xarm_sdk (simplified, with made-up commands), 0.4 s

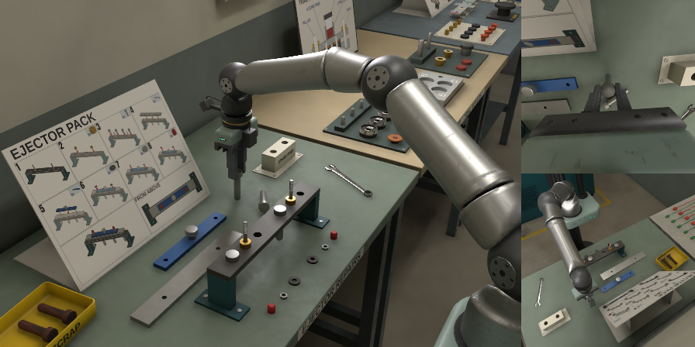R 693 -199 78, 0 0 -100, 0 -100 0, 25. Camera 11 841 795, 44 -74 -50, -86 -52 1
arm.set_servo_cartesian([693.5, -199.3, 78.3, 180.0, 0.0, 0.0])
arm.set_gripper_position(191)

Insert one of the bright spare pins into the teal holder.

arm.set_servo_cartesian([690.2, -195.3, 91.0, 180.0, 0.0, 0.0])
arm.set_gripper_position(0)
